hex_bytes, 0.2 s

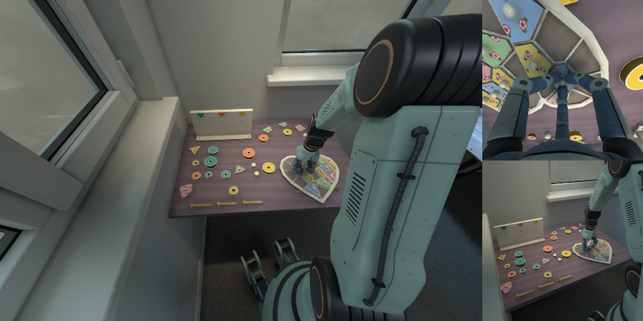R 265 601 414, 0 100 0, -78 0 63, 13, tips 0 -15 146, 12 7 146, -13 7 146. Base. Camera 632, 0 79 61, 100 0 0

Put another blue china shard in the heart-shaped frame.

7FF8017EB800800800E3280080080080D8038087F4803808800800800
